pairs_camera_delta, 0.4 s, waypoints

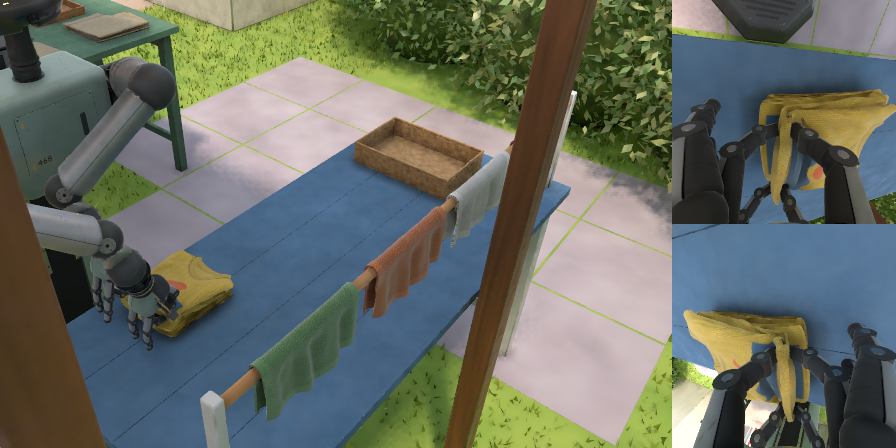R -390 204 1448, 10 51 86, -59 72 -36, 5, tips 0 -12 145, 23 78 145, 0 10 146, -23 77 145. L -490 152 1509, 18 67 72, 59 -66 46, 4, tips 0 14 144, 23 -77 145, 0 -8 145, -23 -89 140. Base. Camera 1908, 3 -79 -61

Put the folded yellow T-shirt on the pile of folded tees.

R: position x=-1 y=+4 z=+1 rotation rx=+0.0 ry=+0.7 rz=-0.1 grip=-5 thumb thumb_x=+0 thumb_y=+6 thumb_z=-3 index index_x=+0 index_y=+0 index_z=+0 middle middle_x=+0 middle_y=-9 middle_z=-4 ring ring_x=+0 ring_y=+1 ring_z=+0 | L: position x=-1 y=+4 z=+1 rotation rx=-0.1 ry=+0.0 rz=-0.1 grip=-4 thumb thumb_x=+0 thumb_y=-12 thumb_z=-6 index index_x=+0 index_y=+0 index_z=+0 middle middle_x=+0 middle_y=+17 middle_z=-8 ring ring_x=+0 ring_y=-1 ring_z=-1 | base forward=+0 left=+0 turn_left=+0.0
